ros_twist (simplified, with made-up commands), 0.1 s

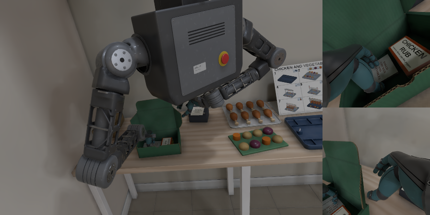R 279 -126 176, 48 50 -72, 87 -35 34, 52, tips 15 13 125, 24 80 126, 6 80 125, -10 40 66. L 338 80 21, 9 -7 -99, -74 66 -12, 50, tips 15 -16 124, 24 -80 126, 6 -81 125, -10 -40 66. Base. Camera -523 441 680, 79 -44 -42, -55 -82 -18

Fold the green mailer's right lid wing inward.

right_twist: {linear: {x: 0.000, y: 0.000, z: 0.000}, angular: {x: 0.00, y: 0.00, z: 0.00}}
right_gripper: {position: 0.052}
right_thumb: {thumb_x: 0.000, thumb_y: 0.000, thumb_z: 0.000}
right_index: {index_x: 0.000, index_y: 0.000, index_z: 0.000}
right_middle: {middle_x: 0.000, middle_y: 0.000, middle_z: 0.000}
right_ring: {ring_x: 0.000, ring_y: 0.000, ring_z: 0.000}
left_twist: {linear: {x: 0.000, y: 0.000, z: 0.000}, angular: {x: 0.00, y: 0.00, z: 0.00}}
left_gripper: {position: 0.064}
left_thumb: {thumb_x: 0.000, thumb_y: 0.000, thumb_z: 0.000}
left_index: {index_x: 0.000, index_y: 0.000, index_z: 0.000}
left_middle: {middle_x: 0.000, middle_y: 0.000, middle_z: 0.000}
left_ring: {ring_x: 0.000, ring_y: 0.000, ring_z: 0.000}
cmd_vel: {linear: {x: 0.000, y: 0.000}, angular: {z: 0.00}}
